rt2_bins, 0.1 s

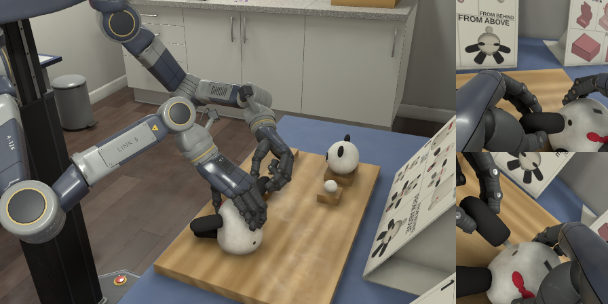R 528 -49 97, -1 0 -100, 100 2 -1, 77, tips 15 9 124, 21 101 125, 4 102 125, -13 95 122, -28 103 103. L 549 50 116, -7 -79 -61, -100 9 -1, 20, tips 15 -28 124, 23 -64 125, 6 -63 125, -10 -43 56, -22 -42 51. Base. Camera 861 -716 654, -40 78 -48, 90 44 -4

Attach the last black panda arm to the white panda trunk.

0 128 128 128 128 128 128 88 128 128 128 128 128 128 128 128 128 128 128 128 128 128 128 128 125 127 128 128 128 242 128 128 128 128 128 128 128 128 128 128 128 128 128 128 128 128 128 128
